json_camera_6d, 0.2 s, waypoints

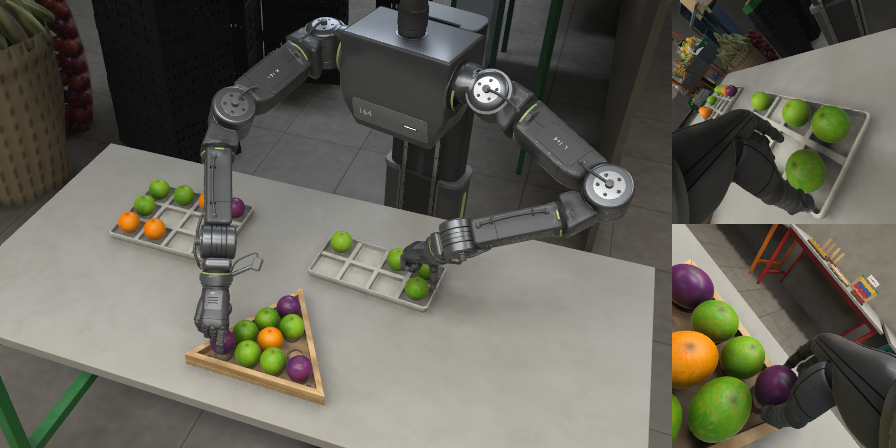R -227 232 1484, 0 76 64, -8 64 -76, 30, tips 12 11 104, 13 69 105, 5 38 52, -8 35 47, -18 35 43. L 183 112 1619, -2 77 64, 65 49 -58, 47, tips 13 1 105, 13 -80 106, 5 -37 62, -9 -33 56, -18 -33 50. Base. Camera 1191, 1 -77 -64
{"right": {"position": [-0.227, 0.232, 1.484], "rotation": [0.997, 0.054, -0.058, -0.080, 0.642, -0.762], "gripper": 0.030, "thumb": [0.012, 0.011, 0.104], "index": [0.013, 0.069, 0.105], "middle": [0.005, 0.038, 0.052], "ring": [-0.008, 0.035, 0.047], "little": [-0.018, 0.035, 0.043]}, "left": {"position": [0.183, 0.112, 1.619], "rotation": [0.759, -0.405, 0.510, 0.651, 0.492, -0.578], "gripper": 0.047, "thumb": [0.013, 0.001, 0.105], "index": [0.013, -0.080, 0.106], "middle": [0.005, -0.037, 0.062], "ring": [-0.009, -0.033, 0.056], "little": [-0.018, -0.033, 0.050]}, "base": [0.000, 0.000, 0.000]}

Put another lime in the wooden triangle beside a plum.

{"right": {"position": [-0.229, 0.241, 1.491], "rotation": [0.997, 0.059, -0.056, -0.081, 0.639, -0.765], "gripper": 0.014, "thumb": [0.013, 0.023, 0.103], "index": [0.014, 0.056, 0.104], "middle": [0.005, 0.038, 0.052], "ring": [-0.008, 0.035, 0.048], "little": [-0.018, 0.035, 0.043]}, "left": {"position": [0.183, 0.111, 1.620], "rotation": [0.765, -0.401, 0.505, 0.644, 0.496, -0.582], "gripper": 0.047, "thumb": [0.013, 0.001, 0.105], "index": [0.013, -0.079, 0.106], "middle": [0.005, -0.037, 0.062], "ring": [-0.009, -0.033, 0.056], "little": [-0.018, -0.033, 0.050]}, "base": [0.000, 0.000, 0.000]}
